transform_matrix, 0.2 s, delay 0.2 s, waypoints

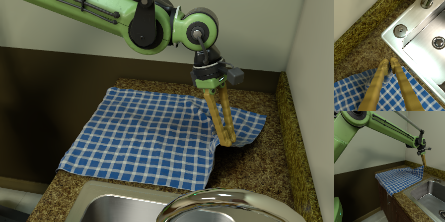R 1000 82 1093, 35 -13 -93, -43 -90 -4, 2. Camera 1025 -463 1555, -24 77 -59, 95 30 0
matrix: 0.835 -0.425 0.350 1.000 -0.408 -0.904 -0.125 0.082 0.370 -0.038 -0.928 1.093; gripper: 0.002

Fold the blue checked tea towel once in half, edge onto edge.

matrix: 0.924 -0.133 0.358 0.909 -0.162 -0.985 0.052 0.074 0.346 -0.106 -0.932 1.153; gripper: 0.000
